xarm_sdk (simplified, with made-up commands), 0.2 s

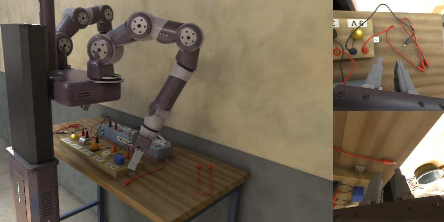R 98 -310 897, -33 22 -92, -77 -63 12, 27. L 228 264 983, -39 17 -90, 23 97 8, 27. Base. Camera -512 -1049 1348, 70 67 -25, 70 -71 5
right.set_servo_cartesian([97.9, -309.9, 897.4, 172.5, 22.0, -53.4])
right.set_gripper_position(248)
left.set_servo_cartesian([228.5, 264.4, 983.4, 174.7, -24.7, 169.0])
left.set_gripper_position(248)
base.move(0.0, 0.0, 0.0)

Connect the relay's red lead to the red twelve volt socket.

right.set_servo_cartesian([97.6, -306.8, 897.6, 170.8, 24.1, -45.1])
left.set_servo_cartesian([238.3, 314.3, 986.4, 173.2, -18.4, 176.6])
base.move(0.0, -0.1, 0.0)
